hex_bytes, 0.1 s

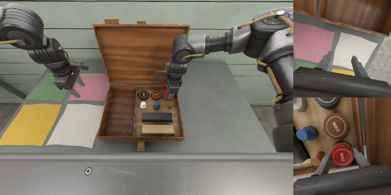R 135 538 379, 0 100 0, 1 0 100, 64. L -324 429 321, 0 100 0, -1 0 -100, 58. Base. Head 0 57. Camera 633, 0 84 54, 100 0 0

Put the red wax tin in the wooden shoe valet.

7FF80083080080080082E800800800800800800785800800800800800
